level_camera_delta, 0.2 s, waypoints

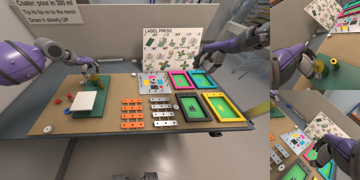R 285 235 316, 0 100 -1, -30 1 96, 39, tips 15 20 124, 24 74 125, 6 73 125, -10 40 66. L -251 352 419, 1 100 1, -51 1 -86, 59, tips 15 -10 124, 24 -83 125, 6 -84 125, -10 -40 65. Base. Head -2 50. Camera 463, 0 76 65, 100 0 0

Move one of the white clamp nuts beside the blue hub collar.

R501500500500501500501t500500500i500499500m500500500r500500500 L478496503500501500489t500494500i500505500m501505500r500500500 B500500500 E495499
